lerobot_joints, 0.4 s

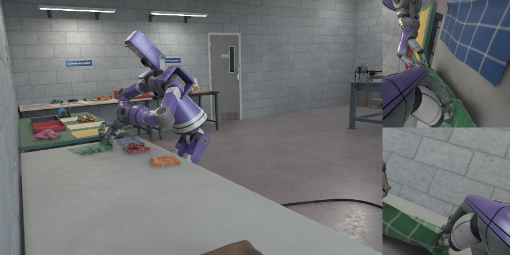R joints 85 67 -111 128 -51 -55 131, 456 -154 856, 57 35 -74, 78 5 63, 0, tips 16 42 125, 23 50 126, 7 48 125, -13 47 122. L joints 73 46 -69 124 43 -51 -37, 456 34 855, 62 0 -79, 13 99 10, 0, tips 16 -44 122, 22 -56 126, 4 -53 125, -13 -49 122. Torso joints 414. Base. Camera 905 1916 1257, -47 -86 -18, -87 48 -5
{"right_j1.pos": 85.2, "right_j2.pos": 67.5, "right_j3.pos": -111.3, "right_j4.pos": 127.5, "right_j5.pos": -51.2, "right_j6.pos": -54.7, "right_j7.pos": 131.2, "right_grip.pos": 0, "right_thumb_x.pos": 16.3, "right_thumb_y.pos": 42.4, "right_thumb_z.pos": 124.9, "right_index_x.pos": 22.6, "right_index_y.pos": 50.3, "right_index_z.pos": 125.7, "right_middle_x.pos": 7.2, "right_middle_y.pos": 48.2, "right_middle_z.pos": 124.8, "right_ring_x.pos": -12.7, "right_ring_y.pos": 46.5, "right_ring_z.pos": 121.9, "left_j1.pos": 72.7, "left_j2.pos": 46.1, "left_j3.pos": -69.1, "left_j4.pos": 124.4, "left_j5.pos": 43.0, "left_j6.pos": -51.1, "left_j7.pos": -36.7, "left_grip.pos": 0, "left_thumb_x.pos": 15.6, "left_thumb_y.pos": -44.4, "left_thumb_z.pos": 122.3, "left_index_x.pos": 21.9, "left_index_y.pos": -55.9, "left_index_z.pos": 125.8, "left_middle_x.pos": 3.6, "left_middle_y.pos": -53.4, "left_middle_z.pos": 124.7, "left_ring_x.pos": -12.8, "left_ring_y.pos": -49.0, "left_ring_z.pos": 121.8, "t1.pos": 413.5, "forward.pos": 0.0, "left.pos": 0.0, "turn_left.pos": 0.0}

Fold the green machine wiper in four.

{"right_j1.pos": 83.9, "right_j2.pos": 67.1, "right_j3.pos": -113.8, "right_j4.pos": 127.1, "right_j5.pos": -54.6, "right_j6.pos": -56.6, "right_j7.pos": 133.0, "right_grip.pos": 0, "right_thumb_x.pos": 19.8, "right_thumb_y.pos": 77.7, "right_thumb_z.pos": 105.7, "right_index_x.pos": 18.0, "right_index_y.pos": 28.4, "right_index_z.pos": 114.9, "right_middle_x.pos": 4.8, "right_middle_y.pos": 39.6, "right_middle_z.pos": 119.9, "right_ring_x.pos": -12.6, "right_ring_y.pos": 47.4, "right_ring_z.pos": 121.9, "left_j1.pos": 70.2, "left_j2.pos": 46.8, "left_j3.pos": -69.6, "left_j4.pos": 125.9, "left_j5.pos": 39.6, "left_j6.pos": -50.9, "left_j7.pos": -35.3, "left_grip.pos": 0, "left_thumb_x.pos": 19.6, "left_thumb_y.pos": -72.4, "left_thumb_z.pos": 106.6, "left_index_x.pos": 19.4, "left_index_y.pos": -34.7, "left_index_z.pos": 116.0, "left_middle_x.pos": 4.5, "left_middle_y.pos": -44.6, "left_middle_z.pos": 120.2, "left_ring_x.pos": -12.7, "left_ring_y.pos": -48.8, "left_ring_z.pos": 121.7, "t1.pos": 413.9, "forward.pos": 0.0, "left.pos": 0.0, "turn_left.pos": 0.0}
